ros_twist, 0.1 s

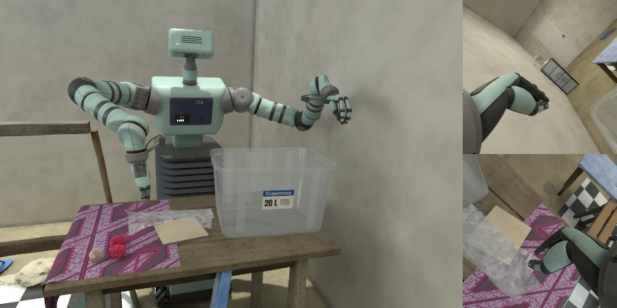R 587 -200 750, -57 9 -82, 82 1 -57, 7, tips 12 25 104, 13 53 105, 5 36 62. L 645 428 974, 50 0 -87, -86 -3 -50, 0, tips 12 -35 104, 18 -42 105, 3 -41 105. Camera 1529 -192 1109, -93 26 -24, 26 97 2

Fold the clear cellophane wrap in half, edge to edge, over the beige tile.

right_twist: {linear: {x: -0.101, y: 0.054, z: -0.024}, angular: {x: -0.02, y: -0.26, z: -0.03}}
right_gripper: {position: 0.006}
right_thumb: {thumb_x: 0.000, thumb_y: 0.000, thumb_z: 0.000}
right_index: {index_x: 0.000, index_y: 0.000, index_z: 0.000}
right_middle: {middle_x: 0.000, middle_y: 0.000, middle_z: 0.000}
left_twist: {linear: {x: 0.000, y: 0.000, z: 0.000}, angular: {x: 0.00, y: 0.00, z: 0.00}}
left_gripper: {position: 0.000}
left_thumb: {thumb_x: 0.000, thumb_y: 0.000, thumb_z: 0.000}
left_index: {index_x: 0.000, index_y: 0.000, index_z: 0.000}
left_middle: {middle_x: 0.000, middle_y: 0.000, middle_z: 0.000}
